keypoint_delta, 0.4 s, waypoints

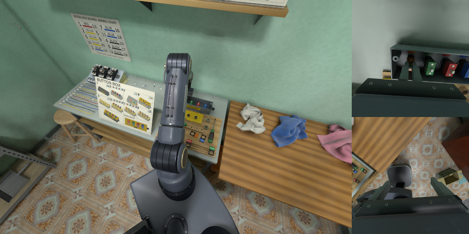R 469 381 -77, 0 100 0, 50 0 -86, 110. L 67 731 664, 0 100 0, 94 0 -34, 8. Base. Head 60 55. Camera 1557, 0 82 57, 100 0 0

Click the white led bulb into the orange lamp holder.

R500500500500500500500501500 L500499500513500495487500505 B500500500
